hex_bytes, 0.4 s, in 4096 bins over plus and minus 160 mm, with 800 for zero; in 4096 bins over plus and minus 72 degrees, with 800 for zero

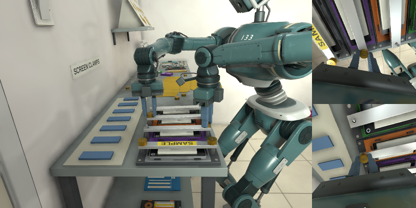R -42 289 718, 0 100 0, 100 0 -9, 23. L 146 288 607, 0 100 1, 57 -1 82, 23. Base. Camera 343, -2 34 94, 100 7 0

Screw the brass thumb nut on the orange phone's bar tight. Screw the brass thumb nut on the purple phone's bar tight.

800801800806806484A6980A80580180480B48FA62800800800
